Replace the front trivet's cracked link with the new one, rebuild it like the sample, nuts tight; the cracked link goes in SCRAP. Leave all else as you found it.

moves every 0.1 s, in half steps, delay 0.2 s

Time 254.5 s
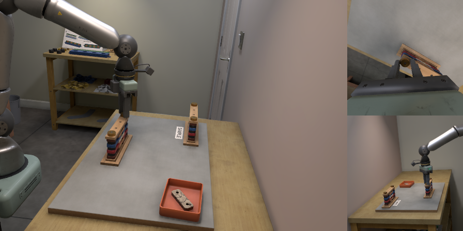C522 R463598484500600500565500424030e380509467

R500500500500398500500
R500500500500396500500
R500500500500398500500
R500500500500398500500
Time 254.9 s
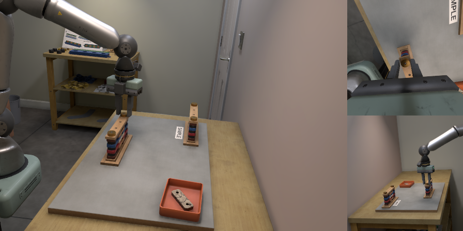C522 R463598484500600500600500492030e380509467

R500500500500398500500
R500500500500398500500
R500500500500396500500
R500500500500396500500
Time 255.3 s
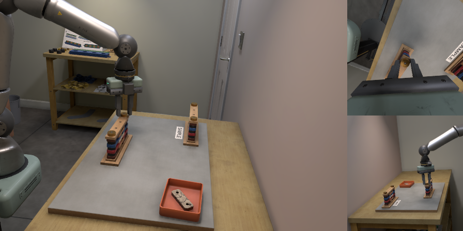C522 R463598484500600500576500565030e380509466

R500500500500398500500
R500500500500398500500
R500500500498398499500
R500500500498398499500
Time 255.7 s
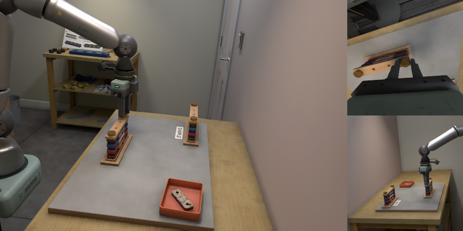C522 R463598484500600500507500600030e380509466

R500500500500398500500
R500500500499398502500
R500500500499398502500
R500500500500398500500
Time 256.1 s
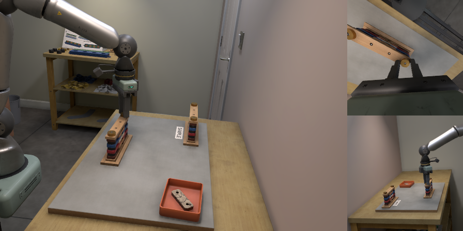C522 R463598483500600500434500575030e380509466

R500500500500398500500
R500500500500398500500
R500500500500396500500
R500500500500396500500
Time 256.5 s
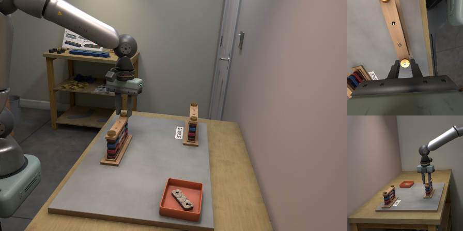C522 R463598484500600500400500506030e380509466

R500500500500398500500
R500500500500398500500
R500500500500398500500
R500500500500404500500
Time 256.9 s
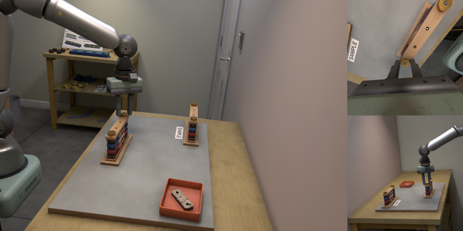C522 R463598484500600500426500433030e380509465

R500500500500442500500
R500500500500480500500
hold
R500500500500500500491
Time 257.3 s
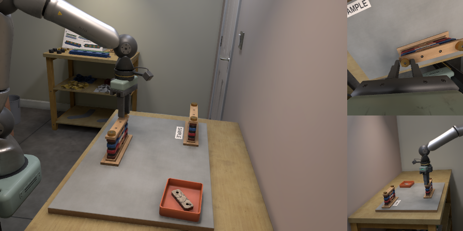C522 R463598484500600500472500404030e380509465

hold
hold
hold
R500500500500508500500
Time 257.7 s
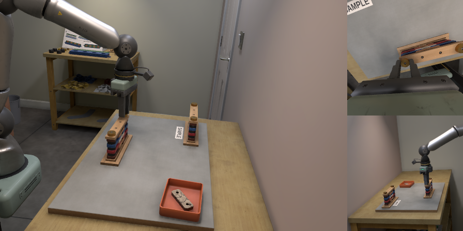C522 R463598484500600500473500404024e380509465

R500500500500544500500
R500500500500584500500
R500500500500600500500
R500500500500602500500
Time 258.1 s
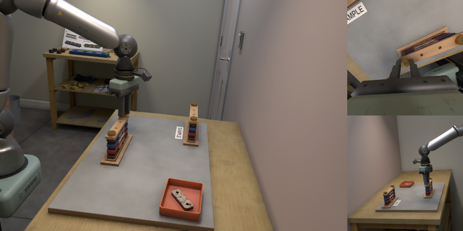C522 R463598484500600500443500418024e380509465

R500500500500602500500
R500500500500602500500
R500500500500602500500
R500500500500602500500
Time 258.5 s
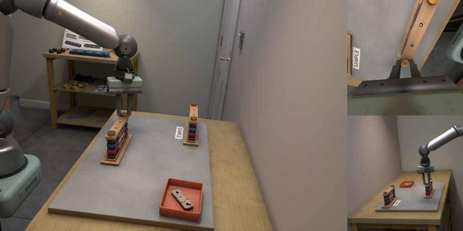C522 R463598484500600500401500483024e380509466

R500500500500604500500
R500500500500602500500
R500500500500602500500
R500500500500602500500
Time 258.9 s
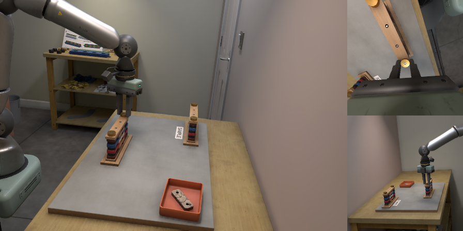C522 R463598484500600500419500558024e380509466

R500500500500602500500
R500500500500602500500
R500500500500604500500
R500500500500604500500
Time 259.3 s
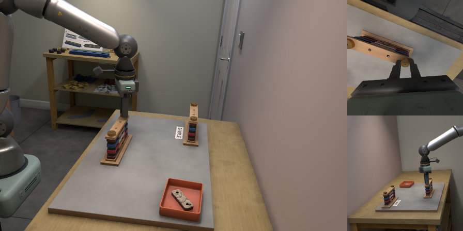C522 R463598484500600500484500599024e380509466

R500500500500602500500
R500500500500602500500
R500500500500602500500e501500494
R500500500500602500500
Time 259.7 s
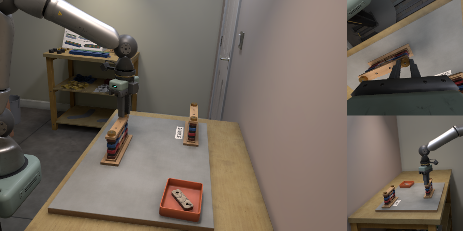C522 R463598484500600500559500581024e380509467

R500500500500604500500
R499500502500602500500
R499500502500602500500
R500500500500602500500
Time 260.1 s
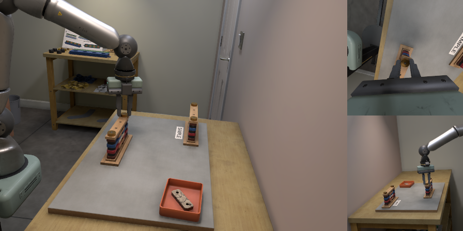C522 R463598484500600500599500515024e380509466

R500500500500602500500
R500500500500602500500
R500500500500602500500
R500500500500596500500
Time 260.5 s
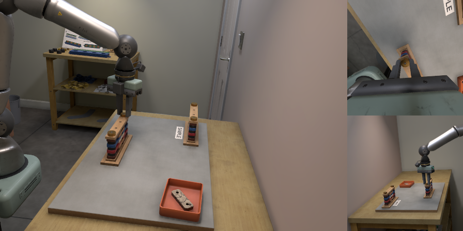C522 R463598484500600500580500440024e380509467

R500500500500560500500
hold
R500500500500502500500
hold
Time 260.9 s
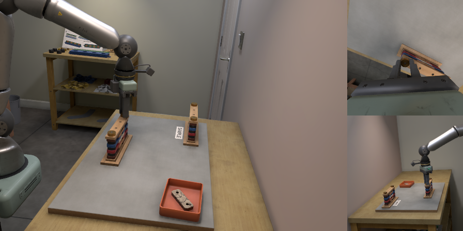C522 R463598484500600500545500411024e380509467

R500500500500500500507
hold
hold
hold
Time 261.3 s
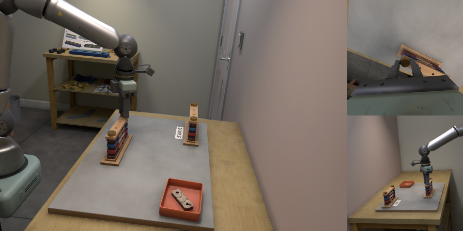C522 R463598484500600500545500411031e380509467

R500500500500492500500
R500500500500456500500
R500500500500418500500
R500500500500400500500
R500500500500398500500
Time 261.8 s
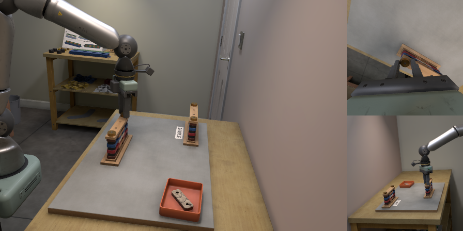C522 R463598484500600500565500424031e380509467

R500500500500398500500
R500500500500398500500
R500500500500398500500
R500500500500398500500
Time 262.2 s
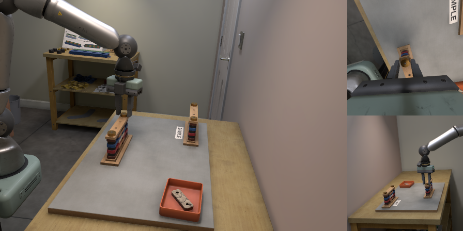C522 R463598484500600500600500492031e380509466

R500500500500398500500
R500500500500396500500
R500500500500398500500
R500500500500398500500
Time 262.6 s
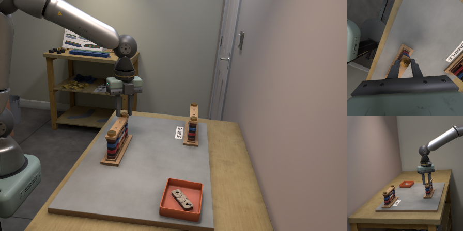C522 R463598484500600500576500565031e380509466

R500500500500398500500
R500500500500398500500
R500500500498396499500
R500500500498396499500
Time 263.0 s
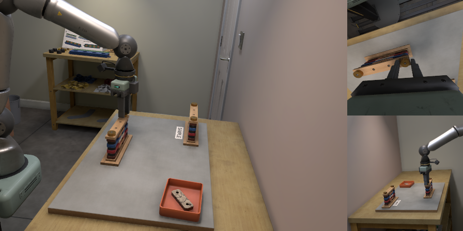C522 R463598484500600500507500600031e380509466

R500500500499398502500
R500500500499398502500
R500500500500398500500
R500500500500398500500
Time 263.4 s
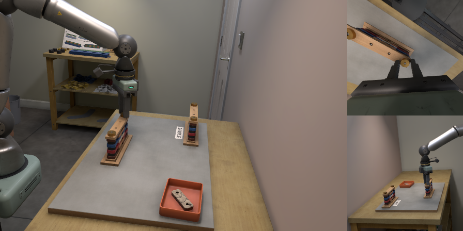C522 R463598484500600500434500575031e380509466

R500500500500398500500
R500500500500398500500
R500500500500398500500
R500500500500396500500
